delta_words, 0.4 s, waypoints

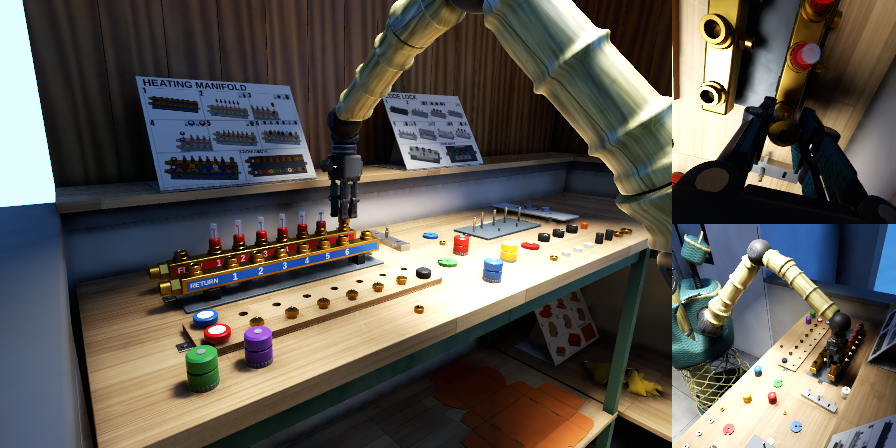R 21 222 1021, 0 100 -1, -56 0 83, 29. Base. Camera 1218, 0 25 97, 100 0 0

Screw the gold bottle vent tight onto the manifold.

R near 1 cw 49 tipright 1 close 29 B500500500
